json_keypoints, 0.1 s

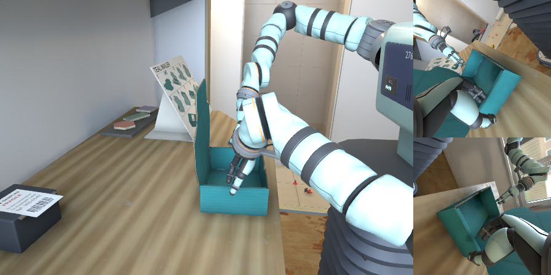R 463 -86 93, 39 -6 -92, 0 100 -6, 34, tips 13 15 105, 18 62 105, 4 62 105. L 455 170 86, 31 7 -95, -4 100 6, 34, tips 12 -16 104, 18 -62 106, 3 -63 105. Base. Camera 446 764 416, 11 -93 -35, -99 -12 0
{"right": {"points": [416.7, -79.1, 203.4, 463.2, -112.7, 94.6, 463.1, -58.8, 91.3], "thumb": [12.6, 15.4, 104.6], "index": [17.6, 62.1, 105.0], "middle": [3.6, 61.8, 105.0]}, "left": {"points": [417.5, 161.6, 200.1, 453.6, 197.2, 88.1, 456.0, 143.1, 84.8], "thumb": [12.1, -15.8, 104.4], "index": [17.8, -62.4, 105.8], "middle": [3.3, -62.8, 104.8]}, "base": [0.0, 0.0, 0.000]}

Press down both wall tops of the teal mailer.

{"right": {"points": [422.4, -84.0, 205.4, 461.0, -119.9, 94.2, 461.1, -66.2, 90.0], "thumb": [12.7, 15.3, 104.7], "index": [17.6, 62.5, 104.7], "middle": [3.6, 61.8, 104.9]}, "left": {"points": [419.0, 159.3, 185.5, 454.2, 202.7, 74.6, 456.8, 138.9, 69.0], "thumb": [12.2, -15.8, 104.4], "index": [23.8, -82.3, 104.8], "middle": [4.1, -63.0, 104.7]}, "base": [0.0, 0.1, 0.000]}
